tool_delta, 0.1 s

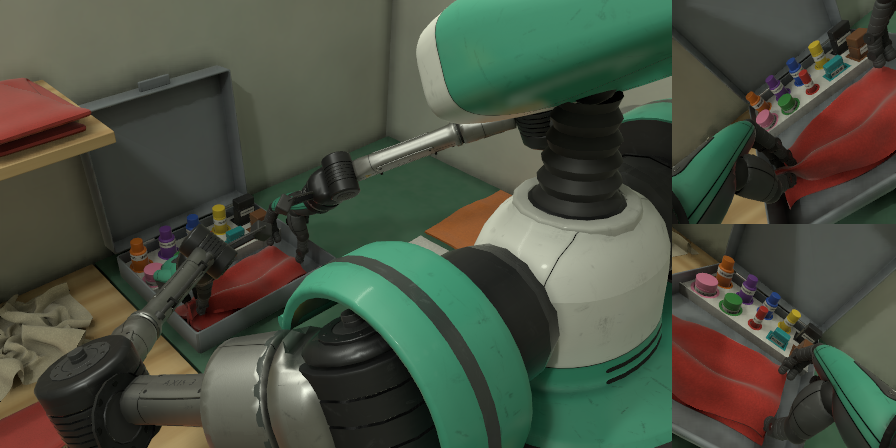R -89 732 996, -8 100 -1, -69 -5 73, 58, tips 15 11 124, 24 83 126, 7 83 125, -10 40 66, -21 39 60. L -231 747 853, 0 100 7, 64 6 -77, 3, tips 15 -36 125, 24 -53 126, 6 -55 126, -10 -43 57, -22 -41 52. Base. Camera 789, 0 56 83, 100 0 0

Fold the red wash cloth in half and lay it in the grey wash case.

R500500500500500500501t500500500i499500499m500500500r500500500l500500500 L500498503500500500524t500512500i500483500m501485500r500502508l501502507 B500500500
